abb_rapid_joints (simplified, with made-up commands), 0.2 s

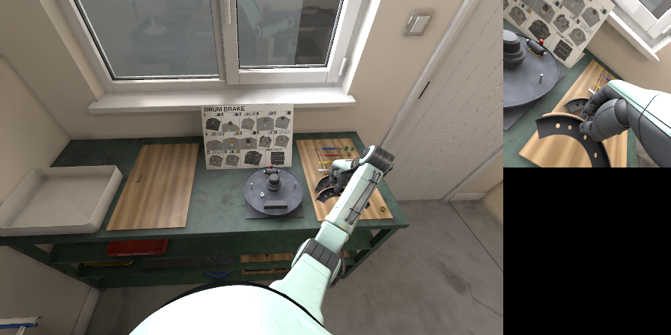R joints 53 37 79 19 -93 -37, 536 -478 108, -13 2 -99, 97 -20 -13, 0, tips 20 47 149, 30 66 149, 9 66 150, -14 51 67. Torso joints 625. Base. Head -14 48. Camera 107 -21 804, 65 -16 -74, -25 -97 0
MoveAbsJ [52.7,37.1,78.7,18.6,-92.6,-36.8], v10, fine, tool0;
g_MoveTo 0.1;
Set_thumb [19.5,46.6,148.8];
Set_index [30.4,65.8,149.3];
Set_middle [8.8,65.8,149.8];
Set_ring [-13.5,51.3,67.1];
Set_torso [625.0];
Set_base [0.0,0.0,0.0];
Set_head [-14.2,47.8];

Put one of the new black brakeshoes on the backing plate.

MoveAbsJ [47.9,34.7,85.4,9.2,-92.7,-18.7], v200, fine, tool0;
g_MoveTo 0.0;
Set_thumb [22.5,75.1,136.3];
Set_index [27.8,53.1,144.0];
Set_middle [7.1,51.9,142.8];
Set_ring [-13.5,50.9,67.3];
